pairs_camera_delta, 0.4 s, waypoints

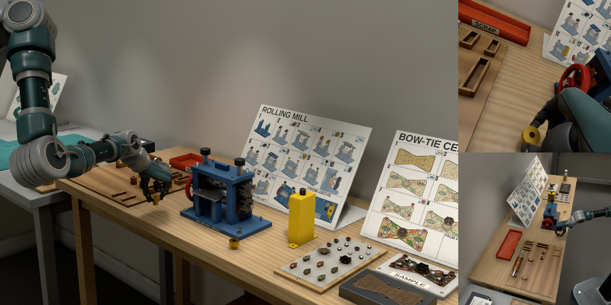R -215 130 1649, -10 88 46, 87 -15 48, 9, tips 16 31 124, 15 65 125, 6 44 65, -10 40 58, -21 40 53. Base. Camera 648, 0 -96 -29

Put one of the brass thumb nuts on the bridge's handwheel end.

position x=+18 y=-82 z=-29 rotation rx=-0.6 ry=-0.2 rz=-0.3 grip=-9 thumb thumb_x=+2 thumb_y=+18 thumb_z=-6 index index_x=+4 index_y=-18 index_z=-6 middle middle_x=+0 middle_y=+0 middle_z=-2 ring ring_x=+0 ring_y=+1 ring_z=-1 little little_x=+0 little_y=+0 little_z=-1 | base forward=+0 left=+0 turn_left=+0.0
